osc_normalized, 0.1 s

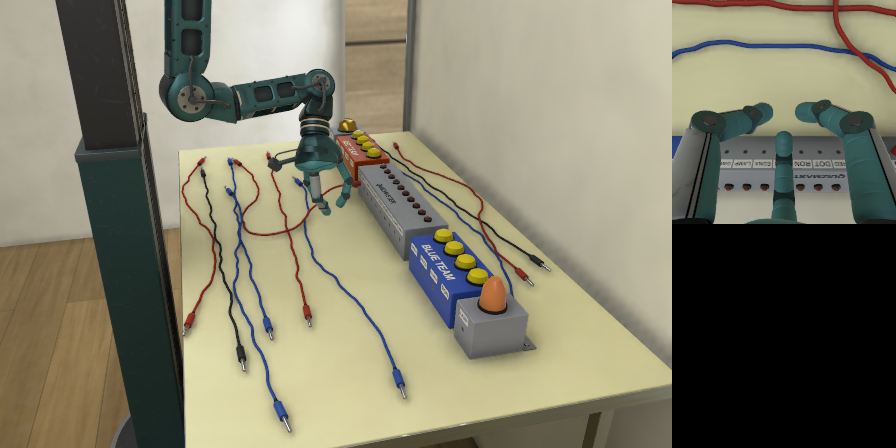R 291 -20 866, 19 0 -98, 48 87 9, 27, tips 0 -21 152, 19 11 152, -19 11 153. Base. Camera 42 -1186 1417, 20 87 -45, 97 -22 -1

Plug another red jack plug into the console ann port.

[-0.052, -0.161, 0.002, 0.012, 0.026, -0.157, 0.63, 0.000, 0.000, 0.000, 0.000, 0.000, 0.000, 0.000, 0.000, 0.000, 0.000, 0.000, 0.000]
